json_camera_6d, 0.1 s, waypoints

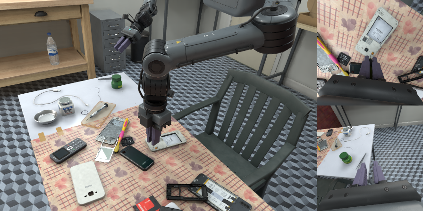R -201 -290 1229, -61 77 -17, -71 -43 56, 22. L -17 109 784, -5 83 56, 73 41 -54, 10. Base. Camera 579, 5 -83 -56
{"right": {"position": [-0.201, -0.290, 1.229], "rotation": [-0.362, -0.465, -0.808, -0.705, -0.430, 0.563], "gripper": 0.022}, "left": {"position": [-0.017, 0.109, 0.784], "rotation": [0.679, -0.383, 0.627, 0.733, 0.412, -0.542], "gripper": 0.010}, "base": [0.000, 0.000, 0.000]}

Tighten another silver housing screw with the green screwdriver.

{"right": {"position": [-0.201, -0.290, 1.229], "rotation": [-0.361, -0.466, -0.808, -0.707, -0.429, 0.562], "gripper": 0.022}, "left": {"position": [-0.016, 0.108, 0.784], "rotation": [0.678, -0.377, 0.631, 0.733, 0.413, -0.541], "gripper": 0.000}, "base": [0.000, 0.000, 0.000]}
